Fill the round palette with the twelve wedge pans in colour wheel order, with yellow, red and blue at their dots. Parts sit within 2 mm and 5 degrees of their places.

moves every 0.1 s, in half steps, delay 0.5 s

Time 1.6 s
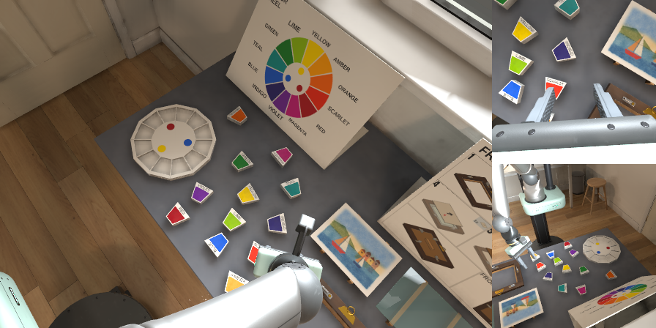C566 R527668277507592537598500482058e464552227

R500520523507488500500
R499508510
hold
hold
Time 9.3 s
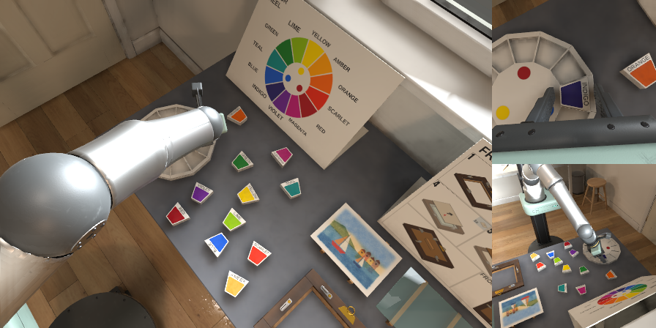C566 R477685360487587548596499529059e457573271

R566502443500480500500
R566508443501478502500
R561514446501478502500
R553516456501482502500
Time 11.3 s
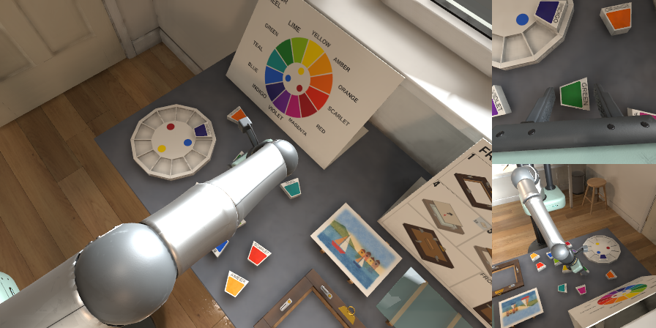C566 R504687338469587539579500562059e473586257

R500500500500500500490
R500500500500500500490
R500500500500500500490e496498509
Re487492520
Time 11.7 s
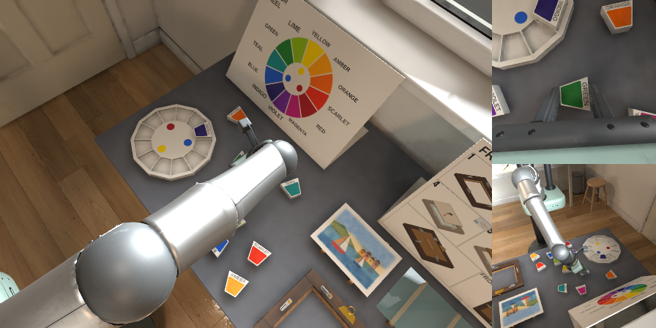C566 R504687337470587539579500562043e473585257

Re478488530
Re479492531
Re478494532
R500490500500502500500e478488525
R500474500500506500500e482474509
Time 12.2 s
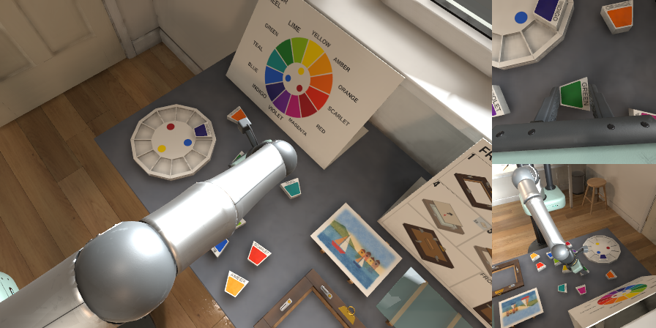C566 R504687337469587539579500562043e472585259

R499462498500514500500
R494460499502522499500
R488464500501530497500
R480472498499534498500
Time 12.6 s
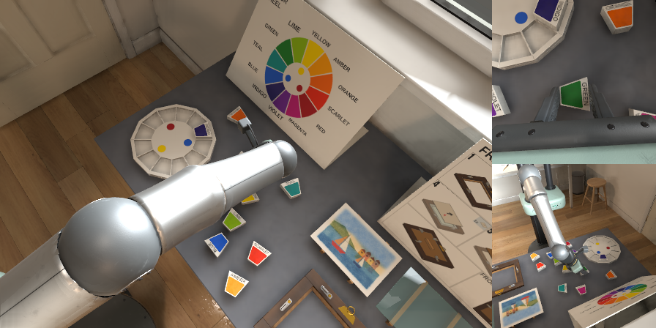C566 R504687337469587539579500562043e467582266

R476482499500536500500
R475490497502536499500
R472496496501536497500
R470498497501536497500
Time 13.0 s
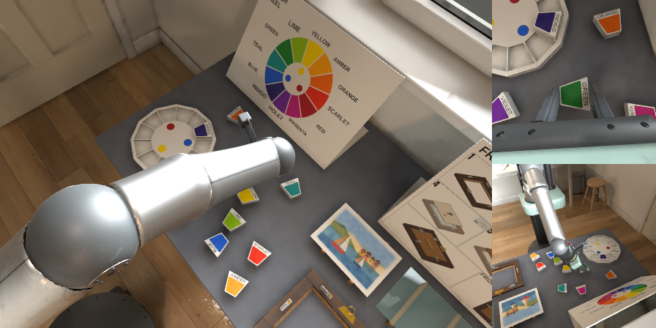C566 R503679337476587544586499551043e463572264

R473498498499536498500
R473500498499536498500
R470500497499536498500
R472500496501536497500
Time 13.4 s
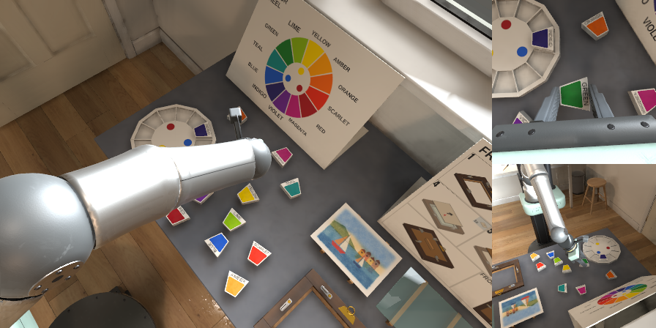C566 R498675337490587549597498525043e456561262

R473500498501536497500
R473500498499536498500
R470500497499536498500
R472498496499536498500
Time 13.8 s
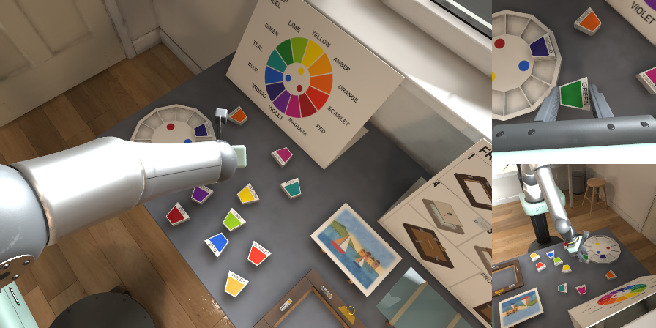C566 R492675336505587549600496497043e450555262

R472500496499536498500
R471500499499536498500
R473500498499536498500e448492534
R472500496497536499500e447494535
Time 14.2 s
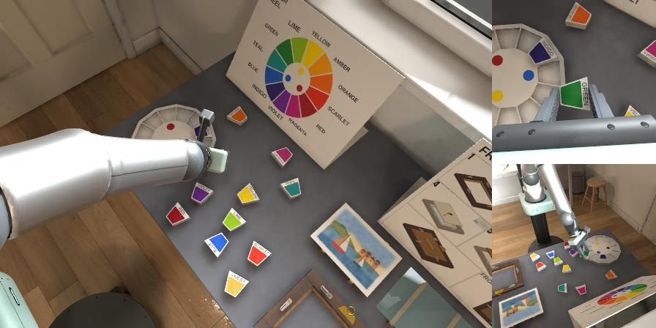C566 R485675336520587546595495469043e445551263

R470500497496538498500
R472502496498538497500
R471504499499536498500
R471508499497536499500
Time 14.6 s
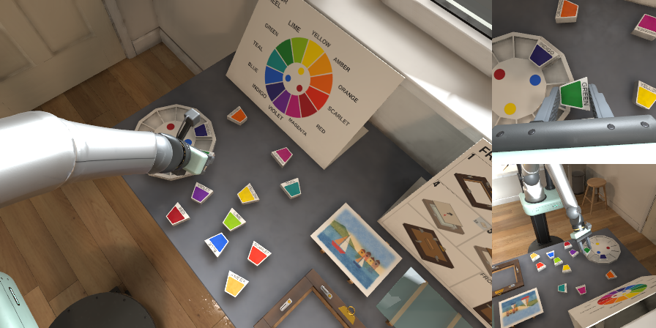C566 R480675335532586539584493447043e440549266

R473512498497536499500
R473514498499536498500
R478512499499534498500
R486512499497528499500
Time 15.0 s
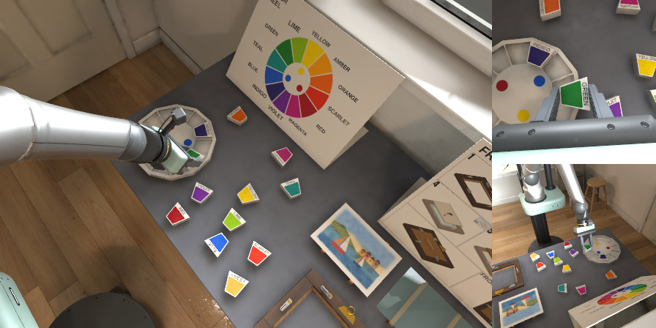C566 R474675334542586527565491425043e430549272

R490510499497518499500
R494504499500508500500
hold
hold
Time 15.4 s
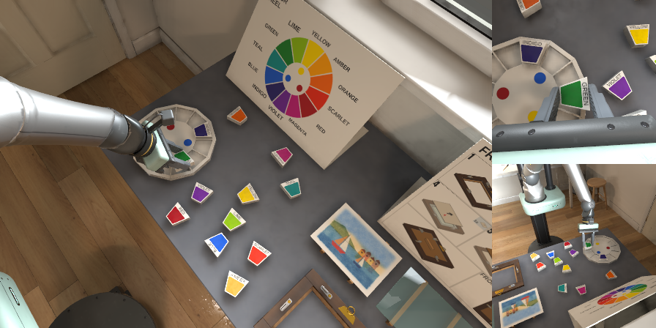C566 R467677334549586513542490410043e426551277

hold
R501510502
R501518502
R501518502
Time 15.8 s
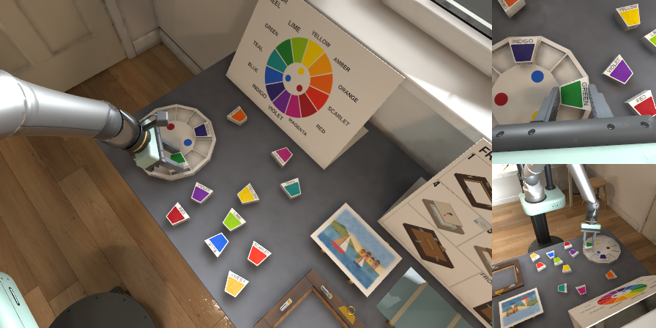C566 R465679334550586505528489405043e425554280

R501512502
R499510503
R498506504
R499504503507500500500
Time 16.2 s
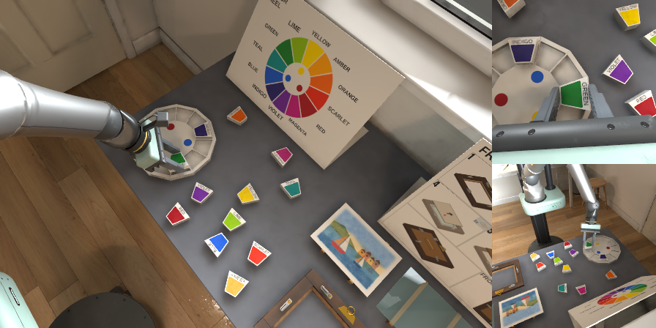C566 R465681334550586505528489405043e426556282

R500506500511500503500
R502506499514500503500
R502506499512500504500
R500502500507500503500
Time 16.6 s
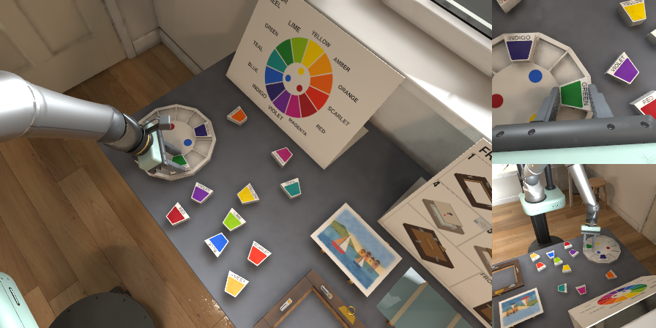C566 R465684334550586505528489405043e426557283

hold
hold
R500502500500500500516
hold
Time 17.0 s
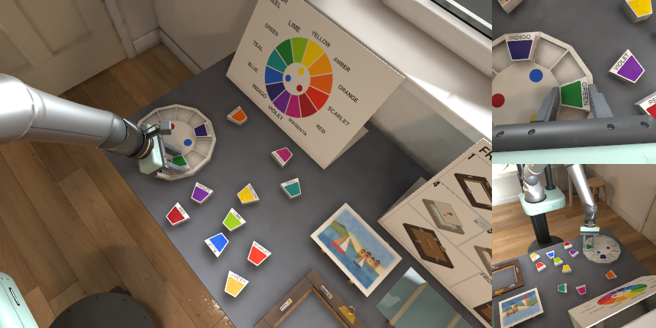C566 R465685334549586512528498404043e425556282

hold
hold
R502498499
R500486500503502501500
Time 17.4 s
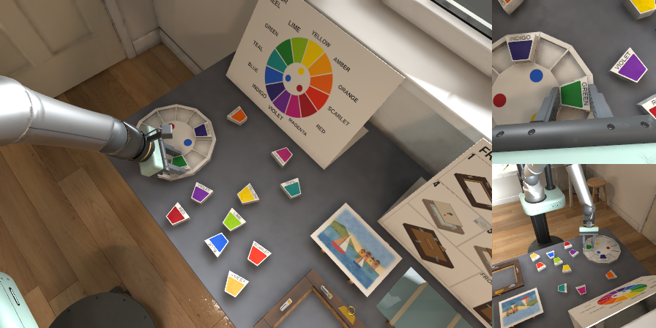C566 R465685334548587514528500404043e425556282

R501472497507504503500
R508466486511508507500
R514466470515512509500
R525472449516516511500
R534480430515518512500
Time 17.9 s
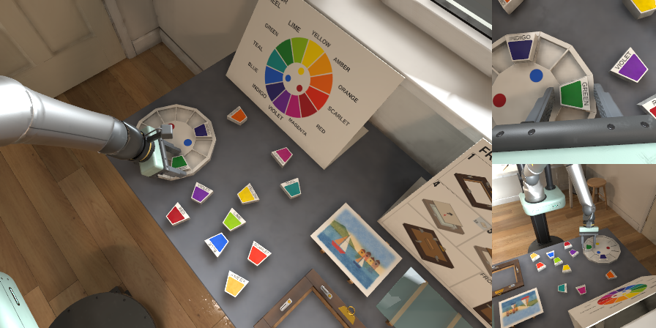C566 R465685334548587514528500404059e425555282

R541490418512522512500
R543494413509524511500
R545498409505524511500
R545500409501526509500
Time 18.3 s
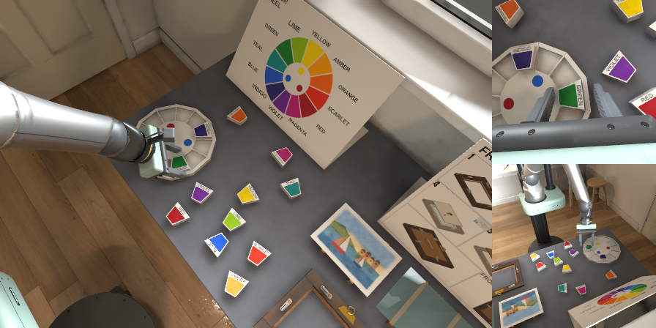C566 R467677329544588519520511403059e425547273

R545502409497526507500
R543504410493526504500
R545506409489526502500
R543508410488524500500
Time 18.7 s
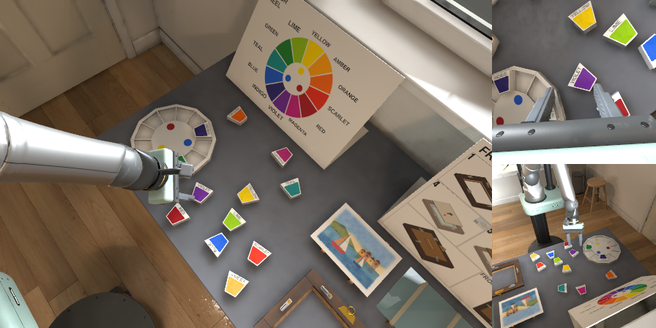C566 R477675311540590519502520402059e430542264

R542510408487524498500
R543514410485524498500
R542516415483522496500
R538518425482520494500
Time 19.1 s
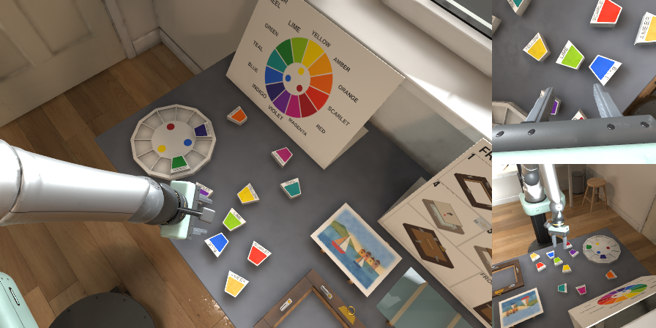C566 R487675291538592509482517403059e435541258

R530516442485518495500
R520512460490512495500
R510506478493506497500
hold
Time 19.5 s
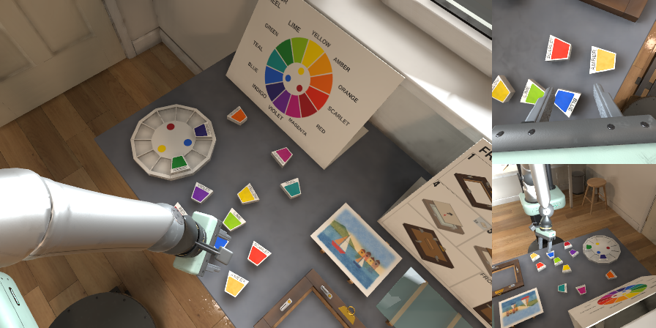C566 R497678271540591492464507407059e441543255

hold
hold
hold
hold
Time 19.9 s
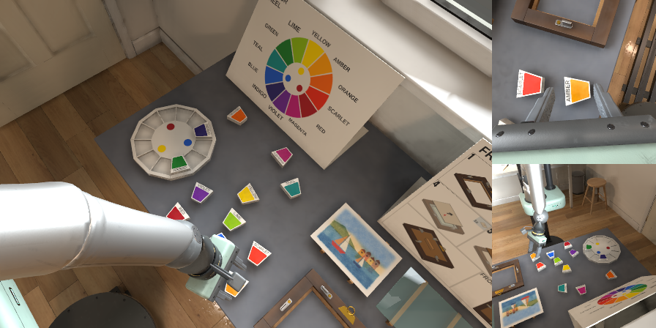C566 R502681259541589479454500411059e444547258

R500514500
R500524500
R500524500
R500518500502502499500
R500512500
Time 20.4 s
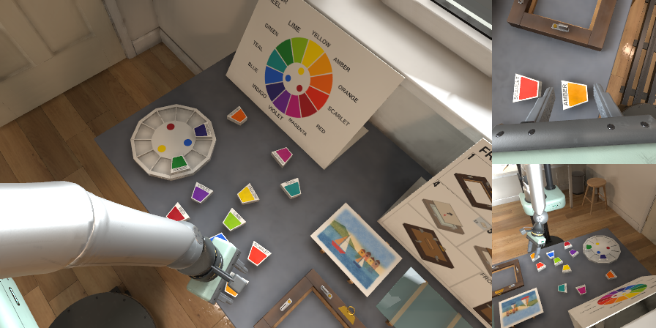C566 R503681259541588478454500411059e444547258

R500506500
hold
hold
R500500500499500498460
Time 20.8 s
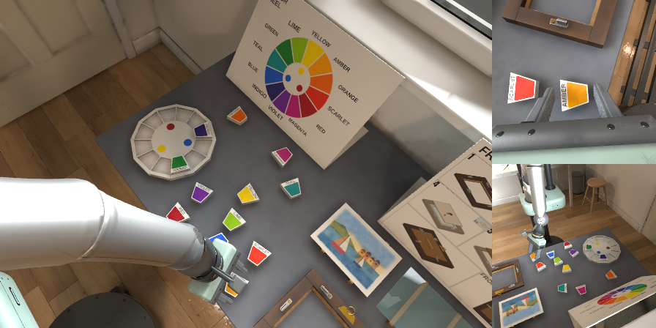C566 R503686259541588478453500411059e446551261

R500500500499500498460
R500500500500498500460
hold
hold
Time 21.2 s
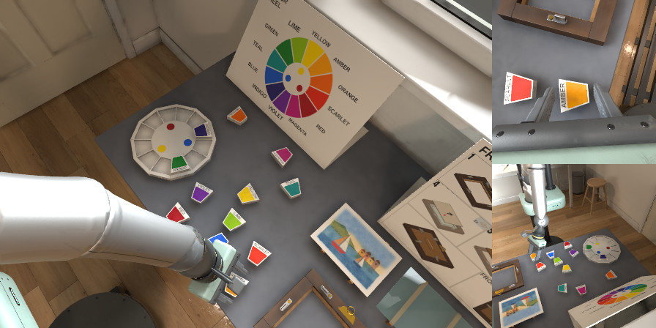C566 R503687259541588478453500412059e446551262

R500500500500500500460
R500498500500500500490
R500482500500496500490
R498464501500490500490
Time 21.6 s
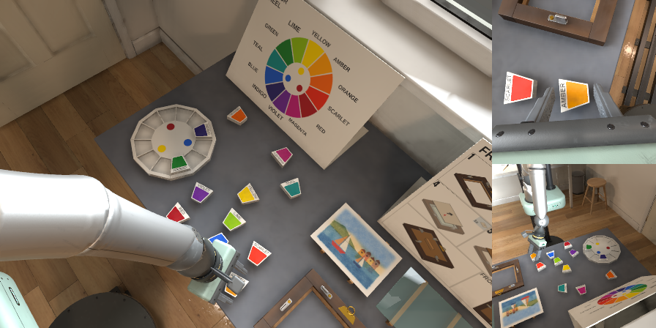C566 R503687259542588478453500411059e445551263

R494458509500480500500
R485462518502470499500
R478470532502466499500
R470480542503464501500
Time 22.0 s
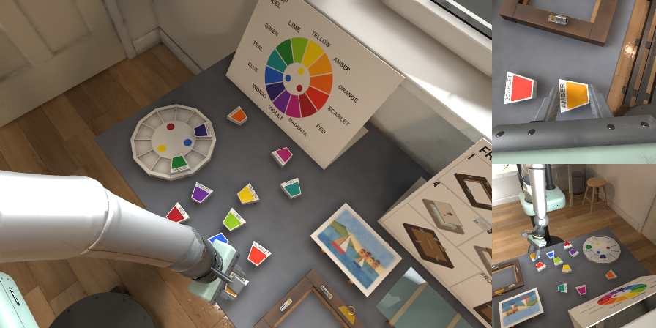C566 R503686259542588479455500411043e445550262

R465488550501462502500
R461492555502462499500
R460498557502462499500
R461500555503462501500
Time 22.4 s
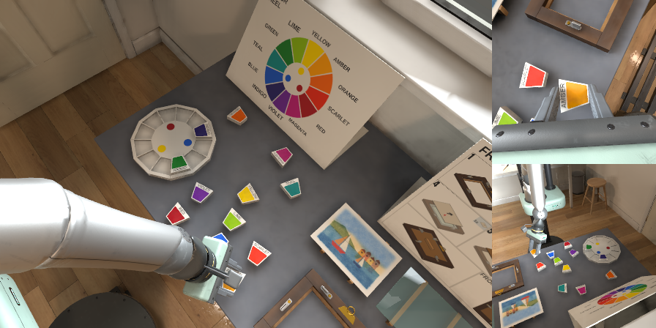C566 R500677263546588489474501404043e438543258

R462500556503462501500
R461500555503462501500e516498476
R459498556501462502500e517500478
R462498556501462502500e510500489
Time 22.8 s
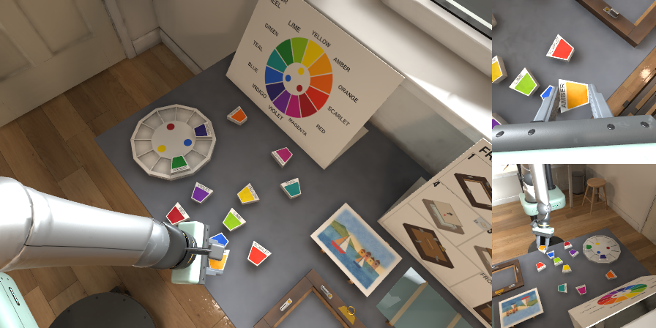C566 R491675274547588503503502400043e436540254

R460500557503462501500e507502496
R459500556503462501500e508504498
R461500555503462501500e508504498
R462500556501462502500
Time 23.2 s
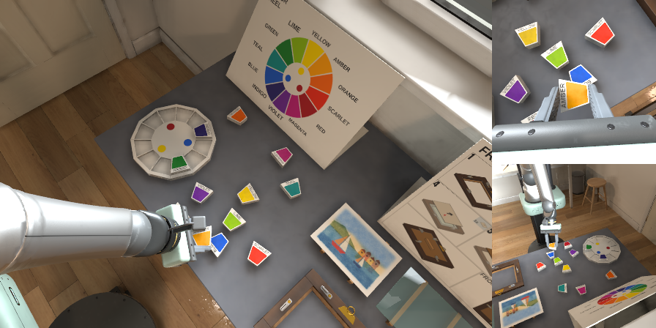C566 R482675287544588518532503405043e438539250

R460500557501460502500
R459498556502460503500
R461498555502462503500
R462500556501462502500
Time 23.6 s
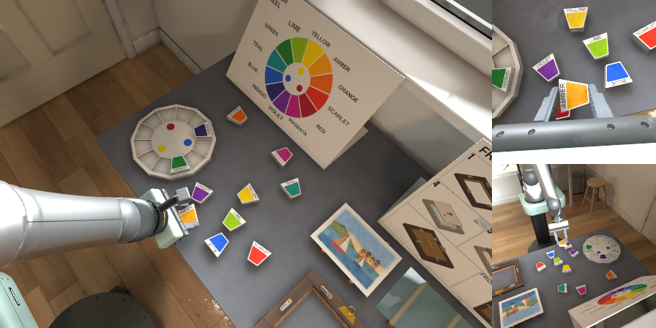C566 R473675299536588531558505419043e440540250

R459500556501462502500
R461498555503462501500
R461500555503462501500
R460500557501462502500
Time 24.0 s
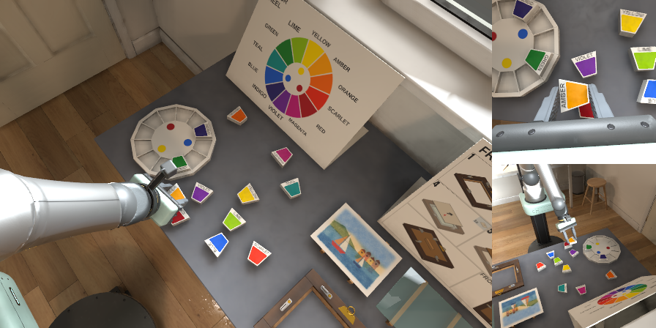C566 R464675312524588540580506440043e441541251

R460500557499462503500
R459502556501462502500
R461506555502462503500
R464508555501462502500
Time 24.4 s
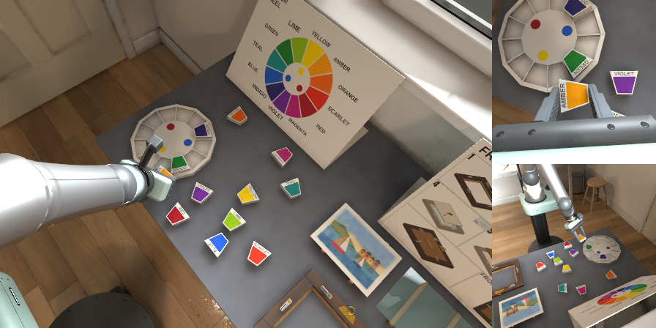C566 R455675324510588546594507466043e444544253

R464510553501462502500
R466514547499464503500
R474514537499470503500e521534520
R481510526501476502500e519528512
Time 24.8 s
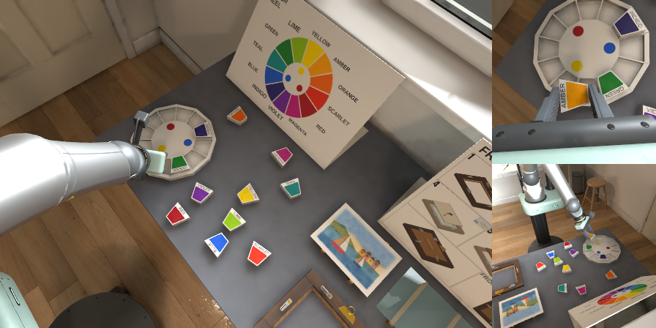C566 R447676335497588547599508491043e445548257

R493504511e510514505
R498500504500496500500e504504500
Re502500499
hold
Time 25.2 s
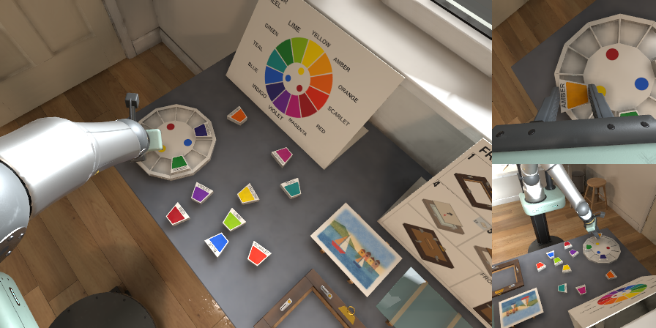C566 R439679347481588543597510522043e450557265

R500502500
R500510500
R500518500
R500518500
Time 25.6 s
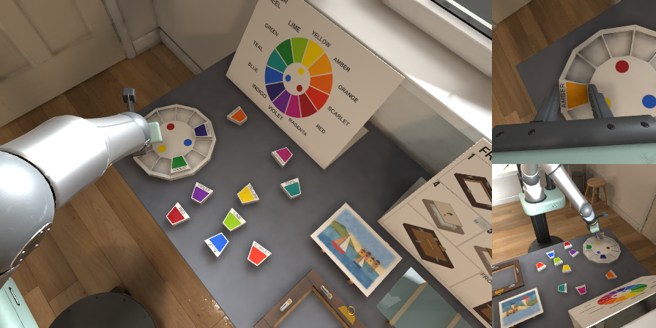C566 R438679349478588542595510528043e451559265

R500514500
R503508501
R506506501
R503506501501500494500
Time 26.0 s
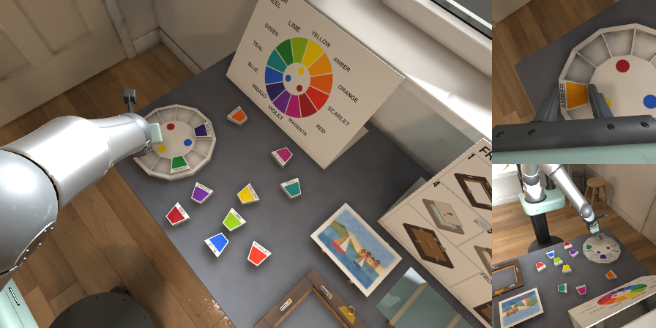C566 R438682349478588542596510528043e452560266

R500506500503500489500
R500504500503500486500
R499504498503500489500
R499502498503500493500
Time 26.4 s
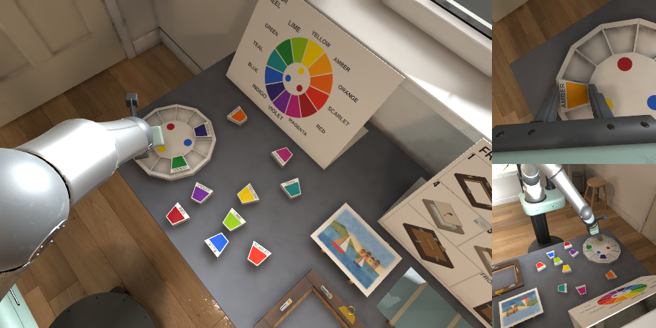C566 R438684349478588542596510528043e453562267

R500502500501500497500
hold
hold
R500502500500500500516
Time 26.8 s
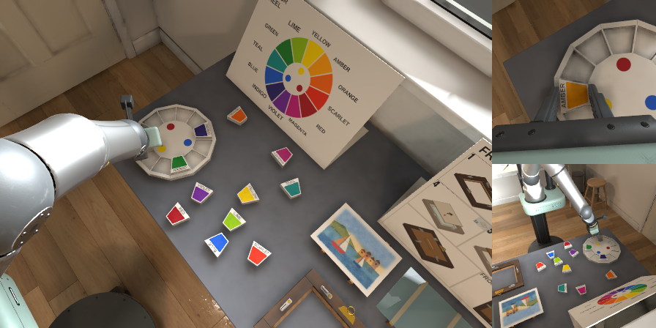C566 R438685349486588545596501528043e448560270

hold
hold
hold
R500498500
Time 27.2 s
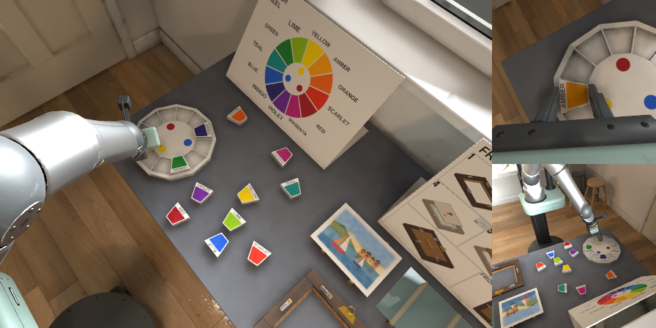C566 R438685349487588545596500528043e448560270

R500486500499500498500
R502472499500500496500
R512466493499500491500
R527470486499502487500
R546476476498500482500
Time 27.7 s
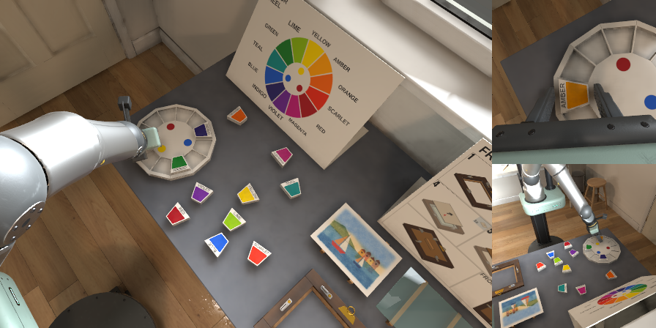C566 R438685349487588545596500528059e448560270

R564482467497500480500
R577486462497500483500
R581490460497498483500
R586494456494496483500
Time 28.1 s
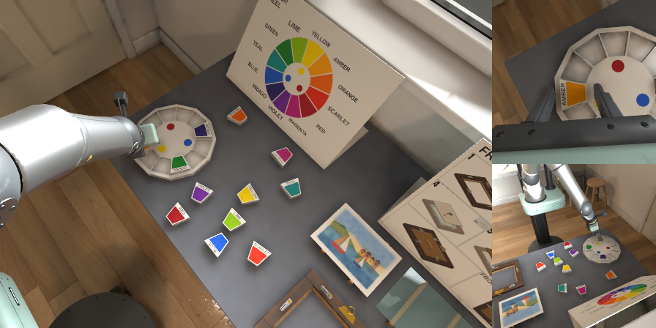C566 R440679348491589545596495528059e442553268

R584498458493494485500
R585500459493492493500
R584502458490488499500
R584506458490488506500e569528448
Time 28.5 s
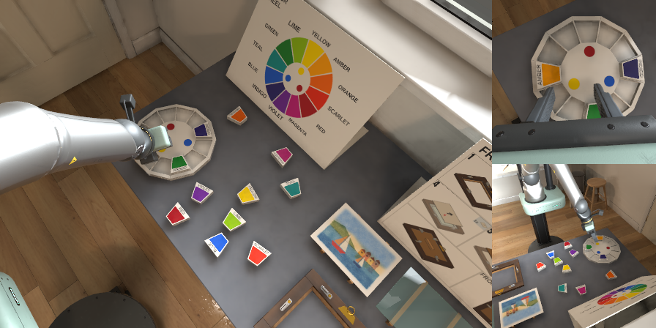C566 R455676340503590543594483528059e441548264

R584508458493490511500
R586512456495492515500
R581514460495492515500
R577518462496492517500
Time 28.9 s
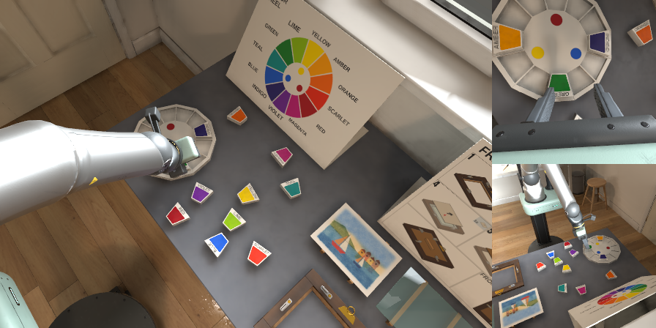C566 R474675331509592539591477535059e448550257

R572520465496494517500
R556518473497494514500
R536514482497496511500
R520508490
